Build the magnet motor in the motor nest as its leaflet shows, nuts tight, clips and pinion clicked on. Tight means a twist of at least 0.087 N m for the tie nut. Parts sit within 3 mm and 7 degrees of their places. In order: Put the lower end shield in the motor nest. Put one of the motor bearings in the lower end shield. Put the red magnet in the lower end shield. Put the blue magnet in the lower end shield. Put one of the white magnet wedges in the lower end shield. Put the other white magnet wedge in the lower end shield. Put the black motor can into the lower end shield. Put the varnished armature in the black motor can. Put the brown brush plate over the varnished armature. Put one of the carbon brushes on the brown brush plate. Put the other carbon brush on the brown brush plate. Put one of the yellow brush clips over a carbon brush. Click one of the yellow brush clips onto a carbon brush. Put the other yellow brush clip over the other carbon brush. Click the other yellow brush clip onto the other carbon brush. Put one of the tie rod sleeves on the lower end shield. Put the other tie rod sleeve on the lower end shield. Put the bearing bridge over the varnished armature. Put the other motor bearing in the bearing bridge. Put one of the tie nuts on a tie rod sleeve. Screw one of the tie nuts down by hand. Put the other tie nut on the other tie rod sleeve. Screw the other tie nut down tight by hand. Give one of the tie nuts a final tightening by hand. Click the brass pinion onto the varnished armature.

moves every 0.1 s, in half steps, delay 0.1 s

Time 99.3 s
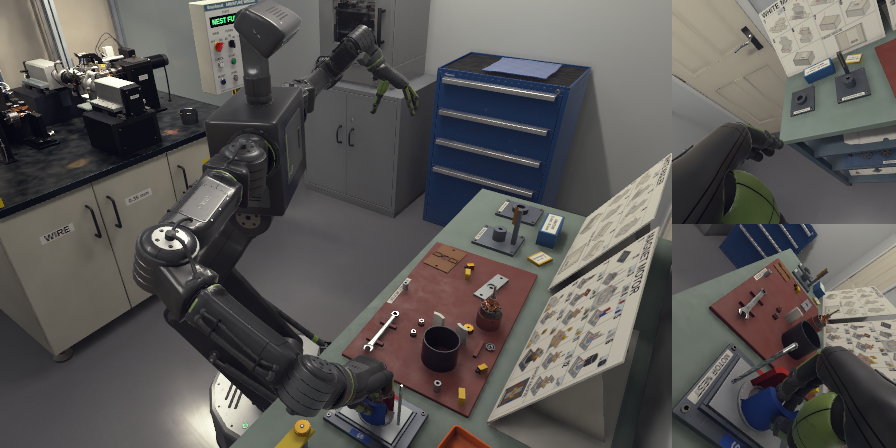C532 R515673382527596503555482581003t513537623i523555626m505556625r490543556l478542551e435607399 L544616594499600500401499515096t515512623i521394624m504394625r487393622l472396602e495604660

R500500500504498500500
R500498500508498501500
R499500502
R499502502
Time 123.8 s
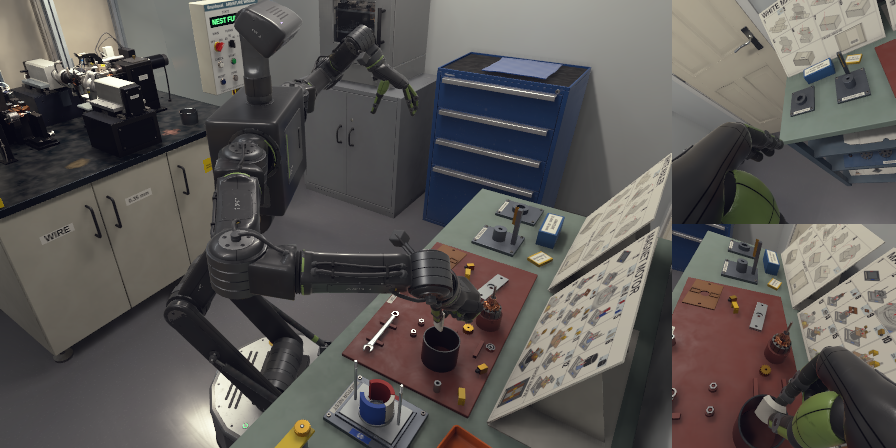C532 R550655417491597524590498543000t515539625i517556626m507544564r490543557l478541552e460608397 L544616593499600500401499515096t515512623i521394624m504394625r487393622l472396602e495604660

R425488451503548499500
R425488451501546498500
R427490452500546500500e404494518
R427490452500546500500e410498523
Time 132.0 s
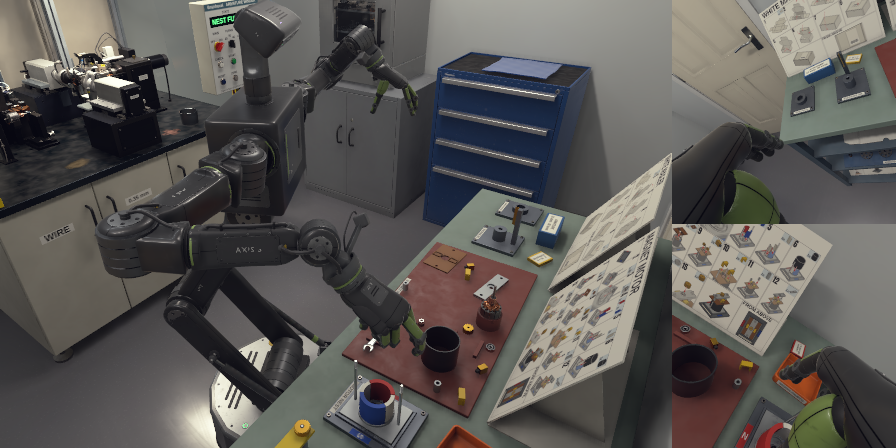C532 R527649401513598513583496444087t515495625i523595627m506599625r490540566l478539559e421602403 L544616594499600500401499515096t515512623i521394624m504394625r487393622l472396602e495604660

R577526558491526511500t500510501i500503499m500495500r500500498l501501499
R577524558491526511500t500500499i500503498m500499500r499500500l501500500
R576528556492524510500i500502498m500501500
R568538550494520510500i501504498r500500501l500500501
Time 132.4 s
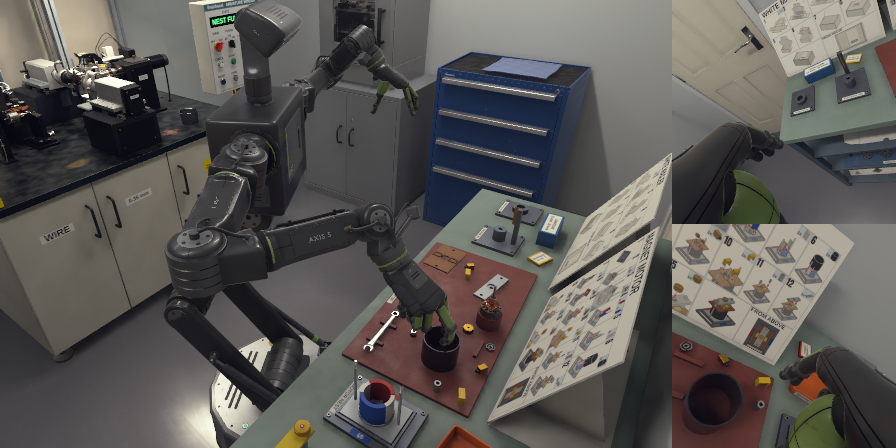C532 R543655413507600505572499430082t515499625i523595627m506597625r490540565l479539559e448607397 L544616594499600500401499515096t515512623i521394624m504394625r487393622l472396602e495604660

R556550543494516508500i501504498
R533552529496512505500t500499500i500504498
R515548515t500501501i500506498
R503528503500502500500t500500501
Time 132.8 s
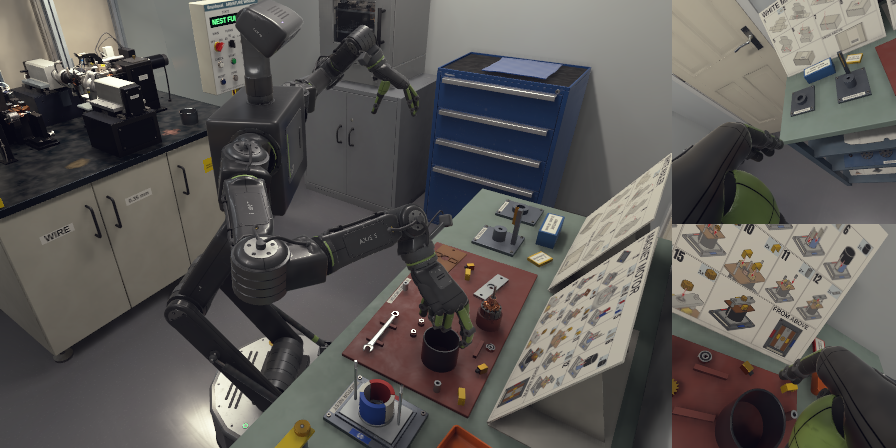C532 R554665421501600501563500423086t515495624i523595627m506598625r490540566l479539560e471613399 L545616594499600500401499515096t515512623i521394624m504394625r487393622l472396602e495604660

R498508499500500500500i501506498
Ri501505498
R497498501
hold
hold
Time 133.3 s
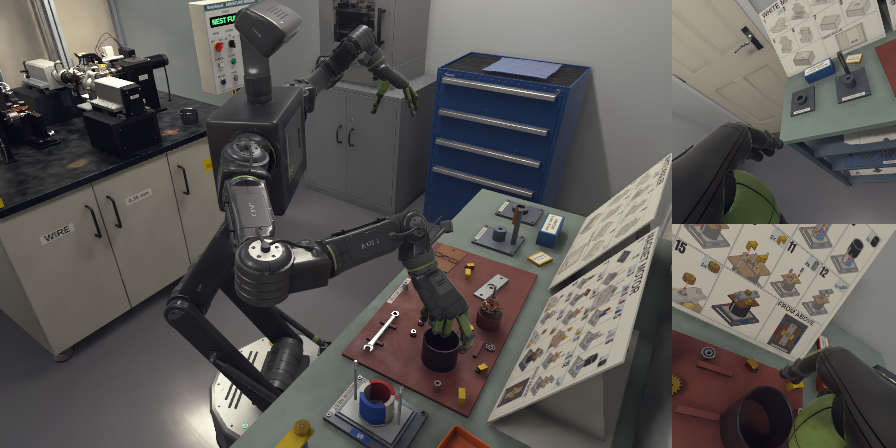C532 R554668421501600501563500423087t515495625i524596627m506598625r490540566l479539560e472614400 L545616594499600500401499515096t515512623i521394624m504394625r487393622l472396602e495604660

hold
hold
R496498500
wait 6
R497518501
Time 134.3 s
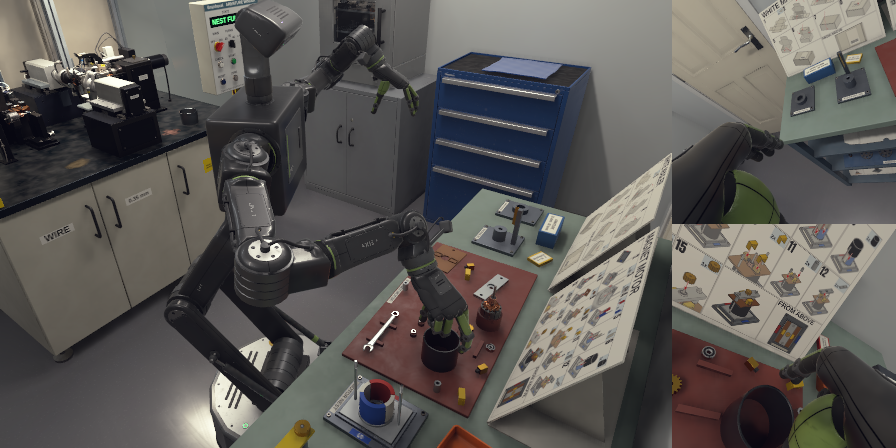C532 R554668421501600501563500423087t515495625i524596627m506598625r490540566l479539560e472614400 L545616594499600500401499515096t515512623i521394624m504394625r487393622l472396602e495604660

R497538501i500504498
R497540501i500504498
R497528501i500504498
R498512499
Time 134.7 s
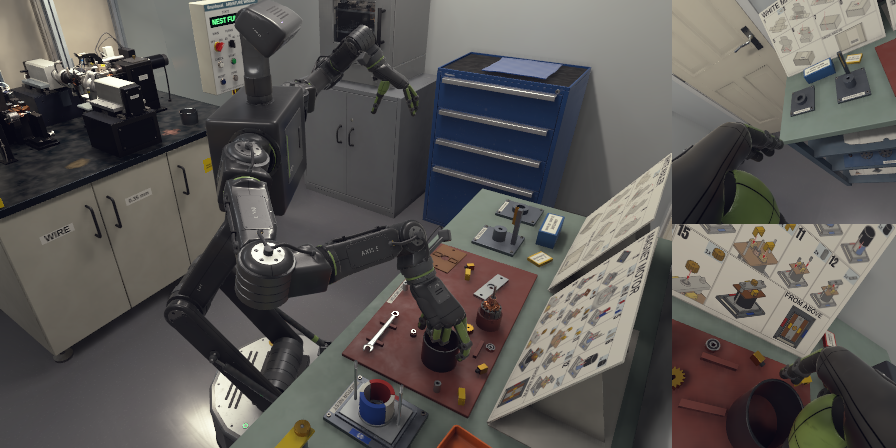C532 R554674421501600501563501423087t515495625i523596627m506598625r490540566l479539560e472616400 L545616594499600500401499515096t515512623i521394624m504394625r487393622l472396602e495604660

hold
R497498501
hold
Rt500504499i500502498m500494500
Rt500510499i500496498m500488500
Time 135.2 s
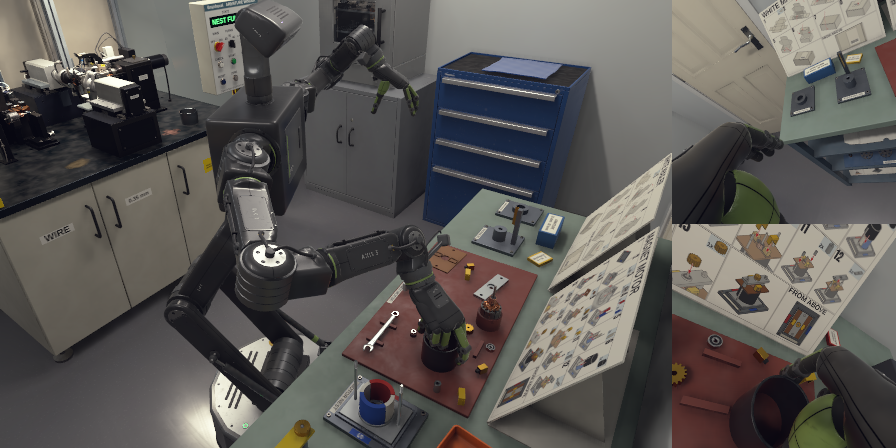C532 R554676421501600501563500423087t515496625i523596627m506598625r490540566l479539560e472617400 L545616594499600500401499515096t515512623i521394624m504394625r487393622l472396602e495604660

Rt500510499m500488500
Rt500511500i500509498m500488500
Rt500505501i500505500m500498500
Rt500516500i500496501m500494499r500500498l500500498
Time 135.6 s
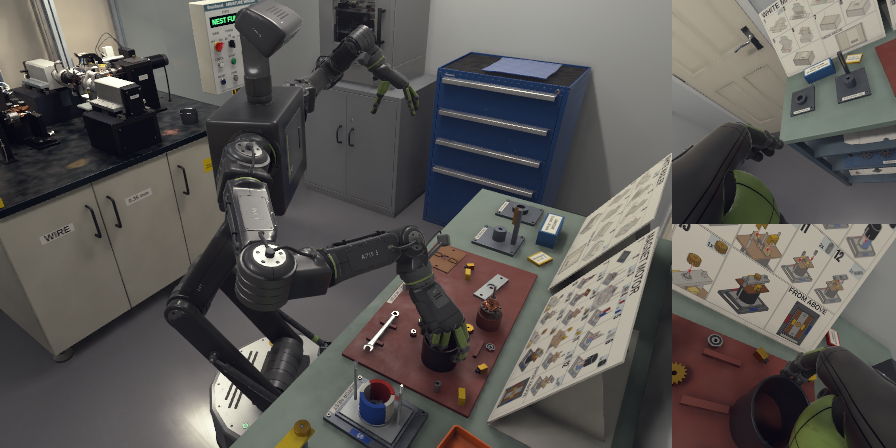C532 R554676421501600501563500423075t515504624i523600626m506588626r490540566l479539560e472617400 L545616594499600500401499515096t515512623i521394624m504394625r487393622l472396602e495604660

Rt501527498i500484502m500488498r500500497
Rt501531496i500489500m500485497l501500497
Ri499491500m500486498r500500497
R498492499r500500497l501501497
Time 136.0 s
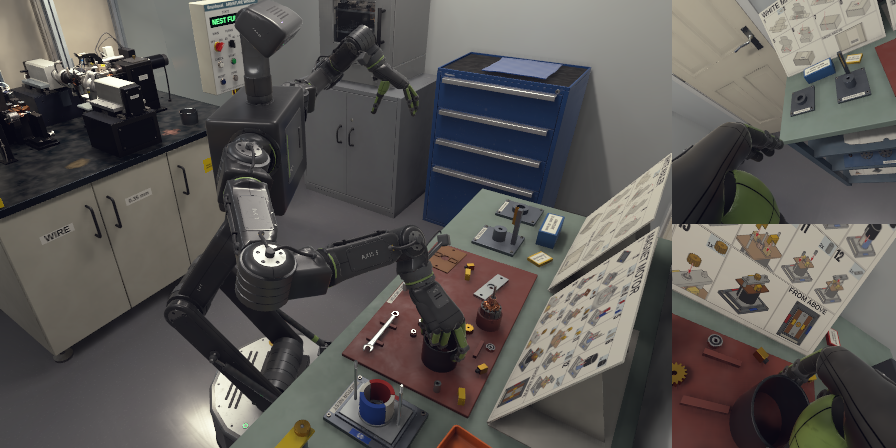C532 R554676421501600502563501423068t515506624i524591628m506588625r490540563l479539557e472617400 L545616594499600500401499515096t515512623i521394624m504394625r487393622l472396602e495604660

R498486499t501528497i499495500m500484498r500500497
R500478500t501527497m500482497r500500497l500500498
R497476501r500500497l500500498
R497480501
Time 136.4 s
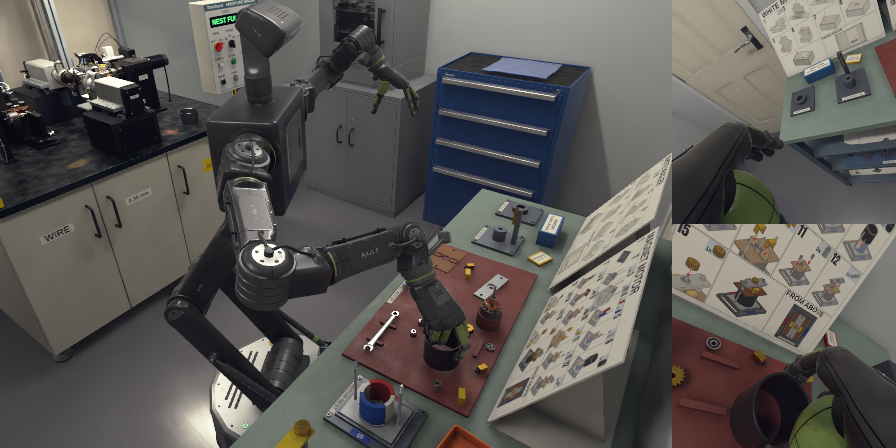C532 R554674421501600502563501423067t516508625i523591627m506589625r490540560l479540554e472616400 L545616594499600500401499515096t515512623i521394624m504394625r487393622l472396602e495604660

Rt500526497r500501498l500501498
hold
hold
R499470502r499501499l500501499
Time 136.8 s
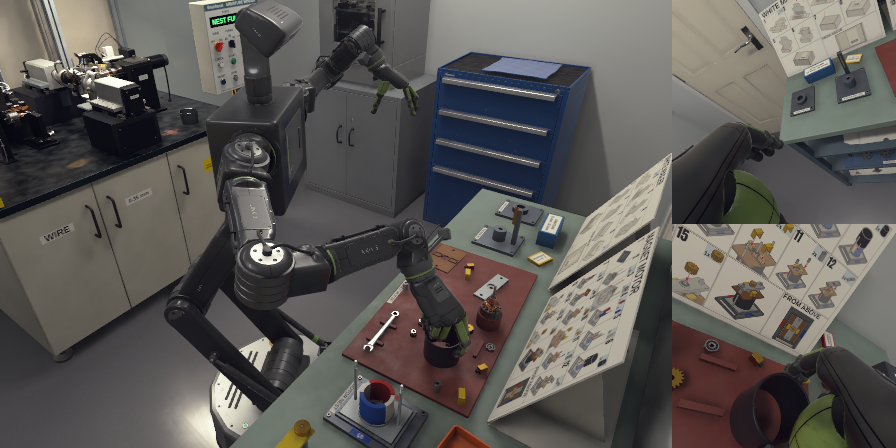C532 R554672421501600501563500423067t516508625i523591627m506589625r491541558l479541552e472616400 L545616594499600500401499515096t515512623i521394624m504394625r487393622l472396602e495604660

R499442502
R497416501
R496404498r500501499e503472499
R489398491500504500500e493466495
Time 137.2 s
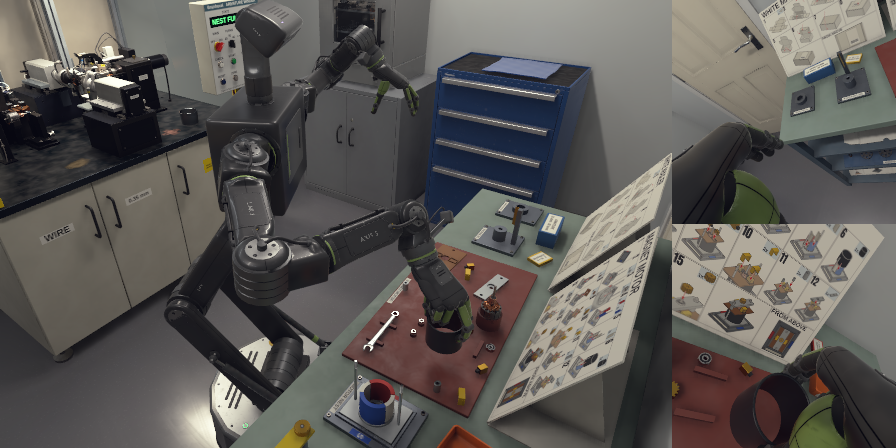C532 R554660421501600501563500423067t516508625i523591627m506589625r490542557l478542551e471613400 L545616594499600500401499515096t515512623i521394624m504394625r487393622l472396602e495604660

R475404481499508502500
R453426461499514502500
R436452445501520503500
R426476434501524503500
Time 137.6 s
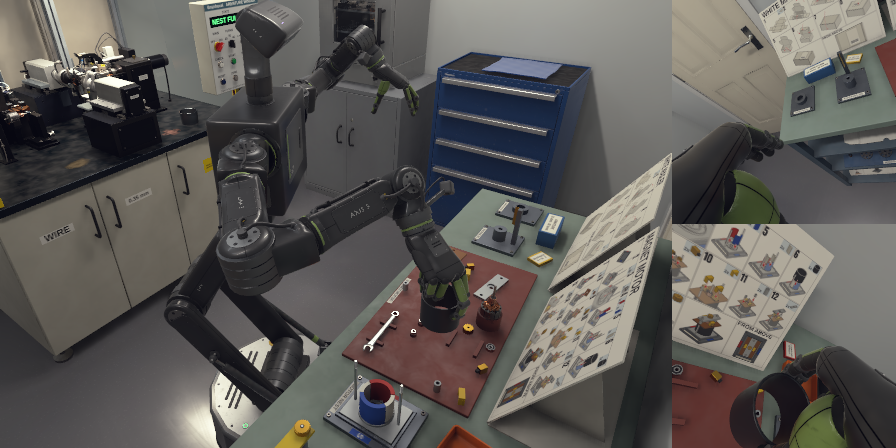C532 R547642415501600501557501418067t516508625i523591627m506589625r490542556l478542551e467607398 L545616594499600500401499515096t515512623i521394624m504394625r487393622l472396602e495604660

R424490433499526502500
R422496433499526502500
R424500433499526502500
R429514438499524502500
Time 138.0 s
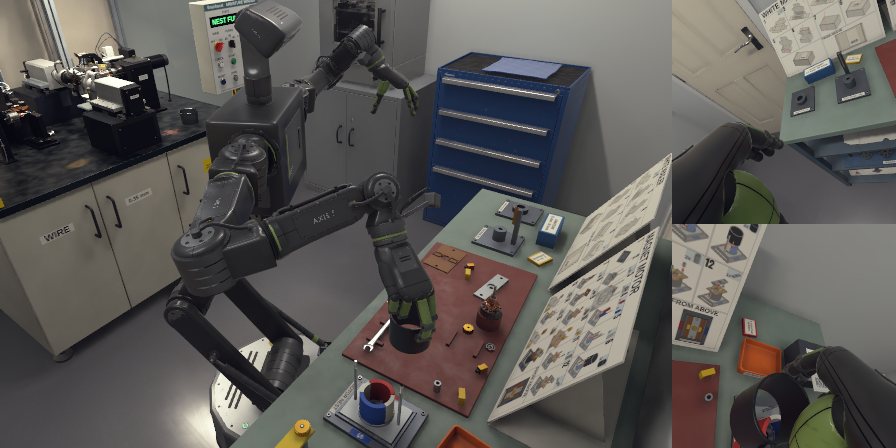C532 R530641400500600501541501409067t516508625i523591627m506589625r490542556l478542551e452606397 L544616593499600500401499515096t515512623i521394624m504394625r487393622l472396602e495604660

R436530445499520502500
R454552459499516502500
R471566475499510502500
R487562490
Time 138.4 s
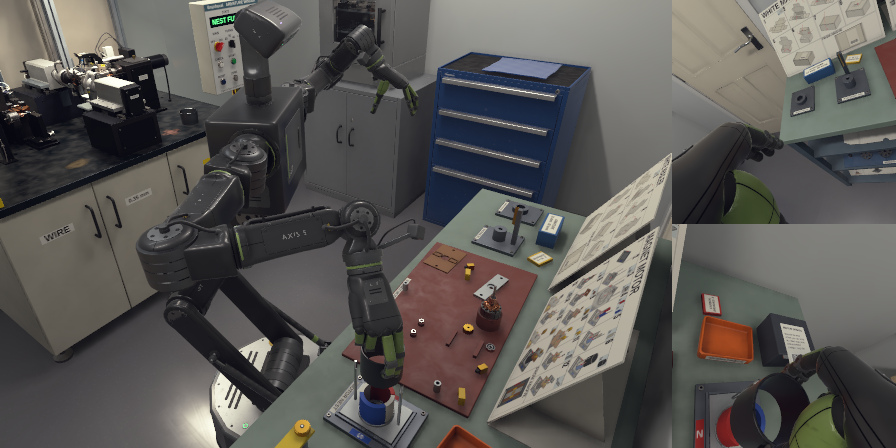C532 R519650389498600502528502404067t516508625i523591627m506589625r490542556l478542551e438605398 L544616593499600500401499515096t515512623i521394624m504394625r487393622l472396602e495604660

R496548498
R499526502
hold
Rt499526496r500501499
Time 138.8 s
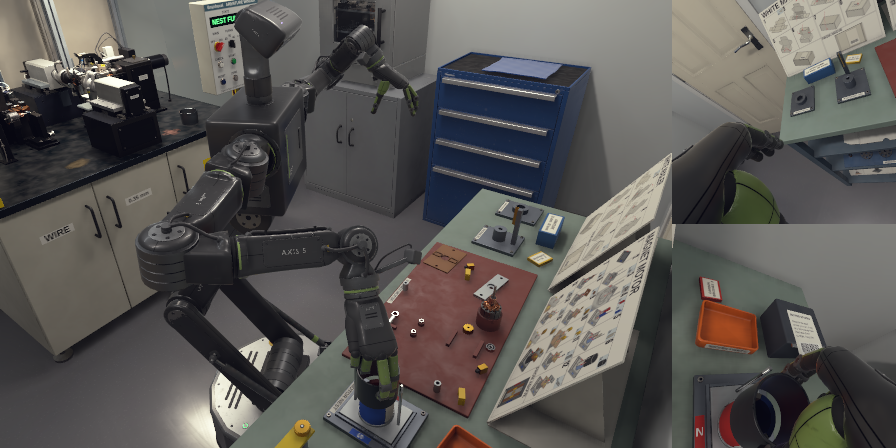C532 R518660388498600501527502404067t516508625i523591627m506589625r490542556l478542551e437604398 L544616593499600500401499515096t515512623i521394624m504394625r487393622l472396602e495604660

hold
hold
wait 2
R501494503
hold
